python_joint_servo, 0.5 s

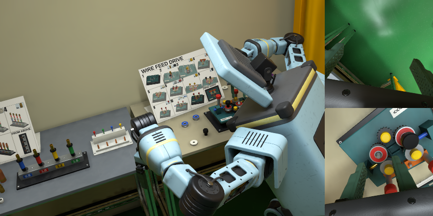R joints 144 73 -100 133 -76 94 -58, 369 -310 136, 0 1 -100, 88 47 0, 42. L joints 28 110 25 115 118 -100 33, 373 421 248, 0 0 -100, 0 100 0, 110. Torso joints 355. Base. Camera -249 1123 1118, 51 -67 -54, -84 -53 -14
right.servo_j([2.521, 1.275, -1.742, 2.321, -1.327, 1.647, -1.012])
right.gripper.move(0.042)
left.servo_j([0.489, 1.916, 0.437, 2.014, 2.054, -1.746, 0.573])
left.gripper.move(0.110)
torso.move(0.355)
base.move(0.000, 0.000, 0.000)

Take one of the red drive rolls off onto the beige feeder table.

right.servo_j([2.414, 1.285, -1.788, 2.354, -1.455, 1.568, -0.999])
